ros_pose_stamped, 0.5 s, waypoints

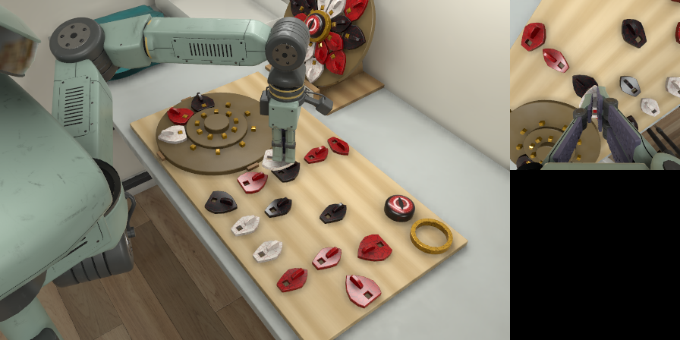R 652 10 97, 0 0 -100, -83 -56 0, 6. Base. Camera 95 -487 787, 49 51 -71, 71 -70 -2
pose: {position: {x: 0.6518, y: 0.0101, z: 0.0968}, orientation: {x: 0.883, y: -0.469, z: 0.002, w: 0.001}}
gripper: {position: 0.0061}
base: {forward: 0.0000, left: 0.0000, turn_left: 0.000}

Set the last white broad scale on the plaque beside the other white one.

pose: {position: {x: 0.6057, y: 0.0939, z: 0.0968}, orientation: {x: 0.597, y: -0.802, z: -0.001, w: 0.001}}
gripper: {position: 0.0037}
